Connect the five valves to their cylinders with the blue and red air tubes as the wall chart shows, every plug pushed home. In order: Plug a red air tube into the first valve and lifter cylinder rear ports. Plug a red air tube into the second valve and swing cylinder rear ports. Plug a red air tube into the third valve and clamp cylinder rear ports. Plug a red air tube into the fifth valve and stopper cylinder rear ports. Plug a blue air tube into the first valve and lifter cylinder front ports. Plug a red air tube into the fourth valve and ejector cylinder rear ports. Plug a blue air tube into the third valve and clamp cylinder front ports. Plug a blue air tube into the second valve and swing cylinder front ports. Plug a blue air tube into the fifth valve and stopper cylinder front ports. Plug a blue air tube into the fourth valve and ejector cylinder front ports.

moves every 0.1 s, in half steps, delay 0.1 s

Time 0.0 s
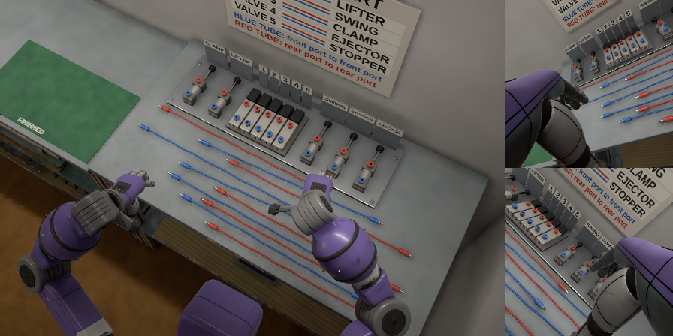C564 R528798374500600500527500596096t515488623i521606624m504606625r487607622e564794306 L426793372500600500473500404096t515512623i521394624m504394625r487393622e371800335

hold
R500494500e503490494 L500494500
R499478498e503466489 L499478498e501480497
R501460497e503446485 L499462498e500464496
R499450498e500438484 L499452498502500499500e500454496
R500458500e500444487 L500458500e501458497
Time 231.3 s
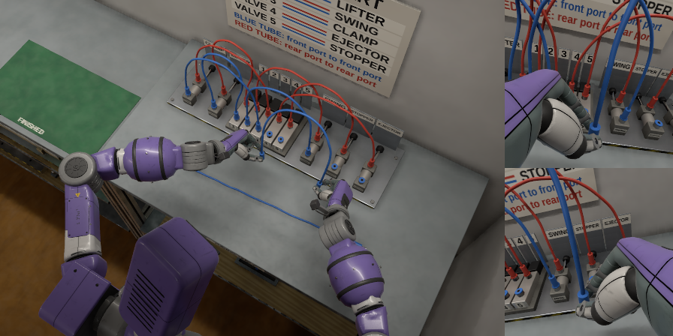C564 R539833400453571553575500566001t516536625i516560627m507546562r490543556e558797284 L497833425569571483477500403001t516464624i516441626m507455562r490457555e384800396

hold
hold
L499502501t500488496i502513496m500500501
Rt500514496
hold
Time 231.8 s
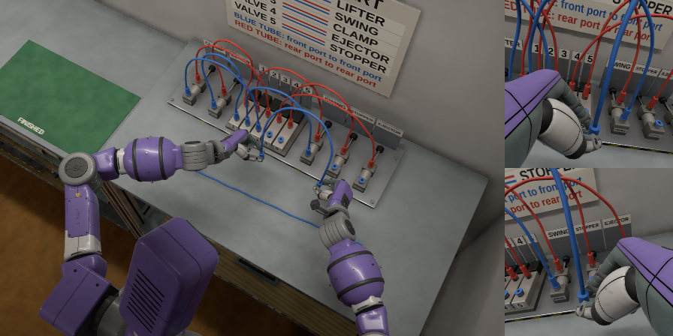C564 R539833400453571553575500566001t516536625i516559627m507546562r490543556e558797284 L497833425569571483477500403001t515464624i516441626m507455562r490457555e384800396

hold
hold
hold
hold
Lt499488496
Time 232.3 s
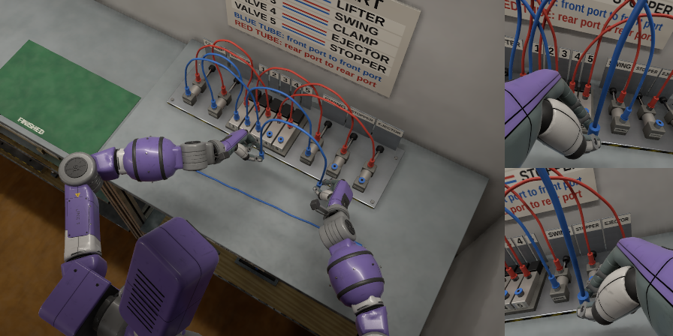C564 R539833400453571553575500566001t514536625i516559627m507546562r490543556e558797284 L497833425569571483477500403001t515464624i516440626m507455563r490457555e384800396

hold
hold
Rt501515495
hold
Lt503489497
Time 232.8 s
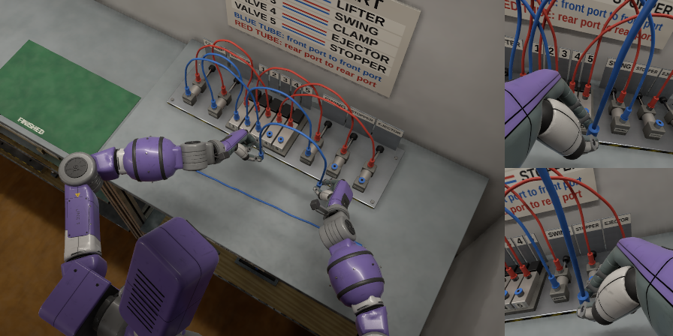C564 R539833400453571553575500566001t514536625i516559627m507546562r490543556e558797284 L497833425569571483477500403001t512464624i516440626m507455563r490457555e384800395

hold
hold
hold
hold
hold
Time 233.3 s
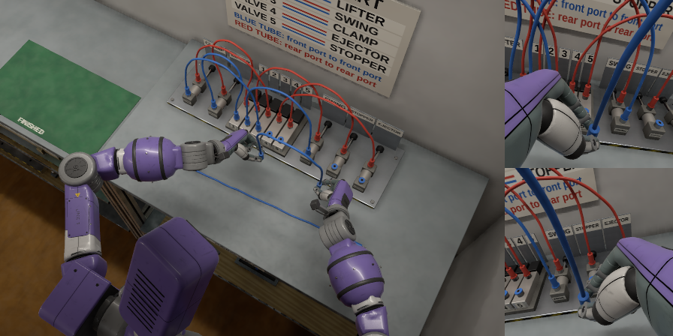C564 R539833400453571553575500566001t513536625i516559627m507546562r490543556e558797284 L497833425569571484477500403001t512464624i516441626m507455563r490457555e384800396

hold
hold
hold
hold
hold
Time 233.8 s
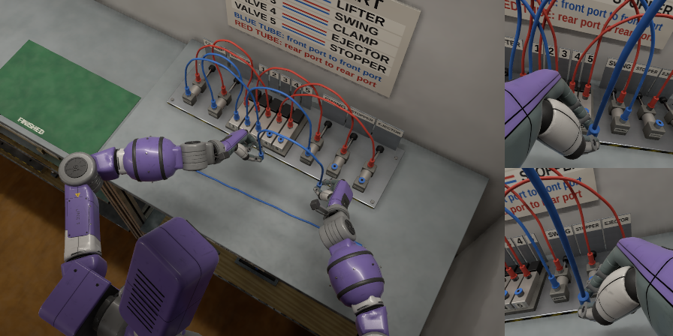C564 R539833400453571553575500566001t513536625i516559627m507546562r490543556e558797284 L497833425569571483477500403001t512464624i516441626m507455563r490457555e384800396

hold
hold
hold
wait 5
R504500507500504500500 L504502507500496500500
R510502516499508501500 L511504514500490500500
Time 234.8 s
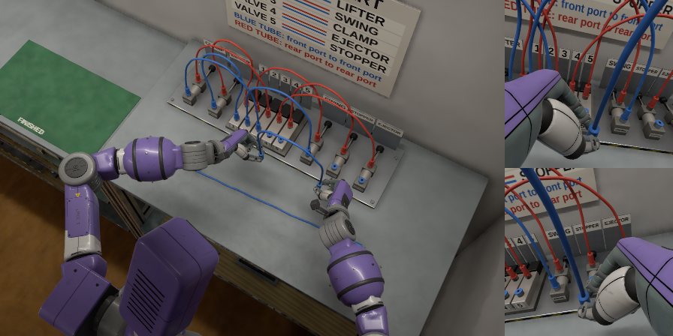C564 R539833400453571553575500566001t513536625i516559627m507546562r490543556e558797284 L497833425569571483477500403001t512464624i516441626m507455563r490457555e384800396

R514506526497514500500 L518506524499484501500
R516508534496520499500 L522506531499482501500
R521508539496522499500 L523506539499478501500e545498506
R522508540494524500500t503516494i502484494e485498548 L523508539499476501500e547496505
R523508541496524499500t503515495i502485495e482492548 L525508537499476501500t503486495i503514495
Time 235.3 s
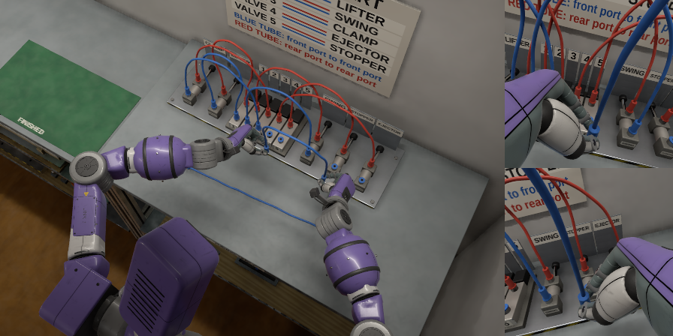C564 R543835407461572557583501556001t513536625i516559627m507546562r490543556e556798291 L502835432570571492490499401001t512464624i516441626m507455563r490457555e392801397

R522506543496524499500t503516495i502484495 L525508537499476501500
R522512543496524499500 L526510539497476503500t503488496i502513496
R521512541496524499500t503519493i503481493 L526512539499476501500t503486495i501515494
R521514539496524499500t503516494i503483494 L525514537499476501500t503487496i501513495
R518518536497522500500t503518493i503481493 L522518534499478501500t503484495i502516494
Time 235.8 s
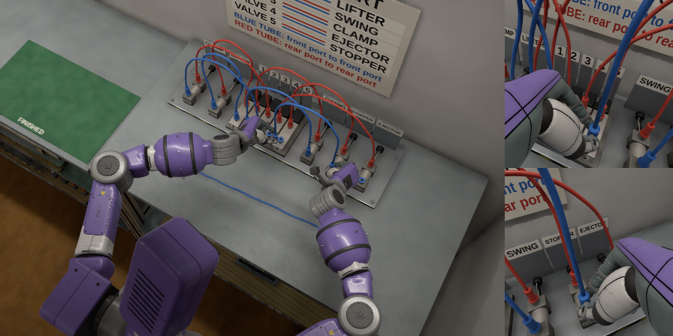C564 R550837418474575561593503537001t513536625i515559627m507546562r490543556e551797305 L508837443569572505511496401001t513464624i516441626m507454563r490457555e405802397

R514524529497518500500t503516495i503484495 L518522527500482503500t503486496i503513496
R510524519497512500500t503519494i503482494 L512526516501488501500t503488496i502512496
R506522509t503515495i503485495 L506522506
R503516503i502485495 L501516501500498500500t502488496
R500508500
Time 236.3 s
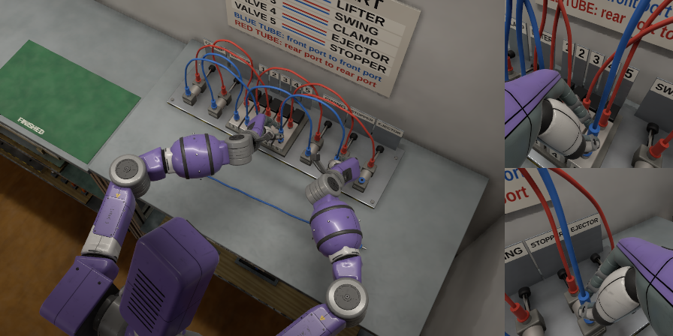C564 R553843424481576562597504524001t512536625i516559627m507546562r490543556e546800313 L512843449567573514524496403001t513464624i516441626m507454563r490457555e414805396

hold
L500500500
R501500499
hold
hold
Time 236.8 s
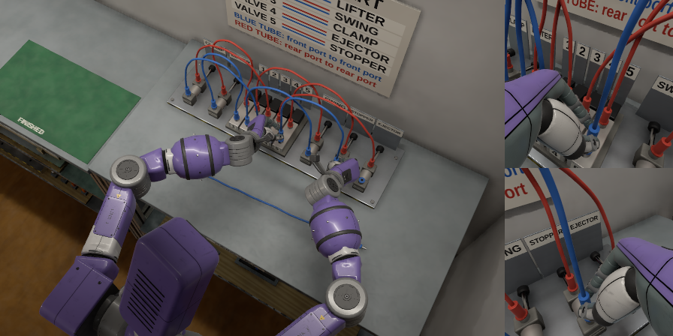C564 R553844424482576562597504524001t512536625i515559627m507546562r490543556e546801313 L512844449567573514525496403001t513464624i516441626m507454563r490457555e414805395

hold
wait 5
R499504501503500497500 L500504500
R499508501506500494500 L500508500499500501500
R499510501 L500510500
R500508500 L500508500e500496500
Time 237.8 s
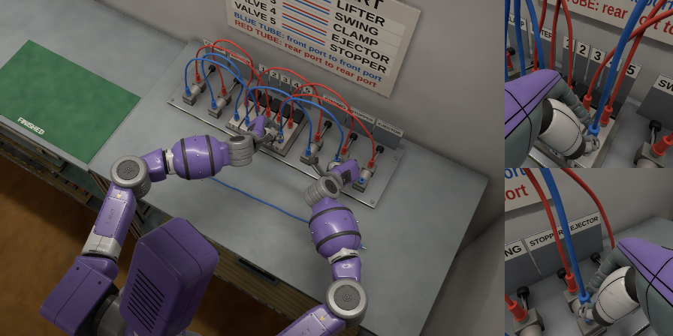C564 R553845424484575564597501524001t512536625i515559627m507546562r490543556e546802313 L512845449566574513525496403001t513464624i516441626m507454563r490457555e415806395

R499510499e500498500 L499508499
R499510499 L499508499
R500506500
hold
R500502500 L500502500
